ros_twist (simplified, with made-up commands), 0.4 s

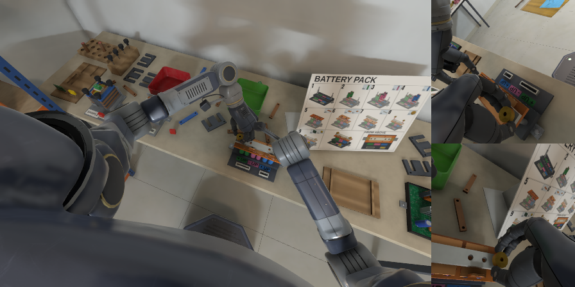R 451 -93 953, -1 0 -100, 94 -35 -1, 21, tips 15 28 124, 24 63 125, 6 65 126, -10 40 61, -21 40 55. L 454 72 952, -1 0 -100, 42 91 0, 21, tips 17 -29 124, 24 -65 125, 6 -66 125, -10 -43 56, -22 -42 51. Base. Head 22 62. Camera 95 24 1557, 43 17 -88, 37 -93 0

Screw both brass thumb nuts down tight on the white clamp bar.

right_twist: {linear: {x: -0.002, y: 0.002, z: 0.002}, angular: {x: 0.00, y: 0.01, z: 1.70}}
right_gripper: {position: 0.028}
right_thumb: {thumb_x: 0.000, thumb_y: -0.003, thumb_z: 0.000}
right_index: {index_x: 0.000, index_y: 0.010, index_z: 0.000}
right_middle: {middle_x: 0.000, middle_y: 0.004, middle_z: 0.000}
right_ring: {ring_x: 0.000, ring_y: 0.000, ring_z: 0.003}
right_little: {little_x: -0.001, little_y: 0.000, little_z: 0.004}
left_twist: {linear: {x: -0.003, y: 0.001, z: -0.001}, angular: {x: 0.02, y: -0.01, z: 1.69}}
left_gripper: {position: 0.029}
left_thumb: {thumb_x: 0.001, thumb_y: 0.007, thumb_z: 0.000}
left_index: {index_x: -0.002, index_y: -0.006, index_z: 0.000}
left_middle: {middle_x: 0.000, middle_y: -0.006, middle_z: 0.000}
left_ring: {ring_x: 0.000, ring_y: 0.002, ring_z: 0.003}
left_little: {little_x: 0.000, little_y: 0.000, little_z: 0.000}
cmd_vel: {linear: {x: 0.000, y: 0.000}, angular: {z: 0.000}}
head: {pan: 0.00, tilt: 0.00}
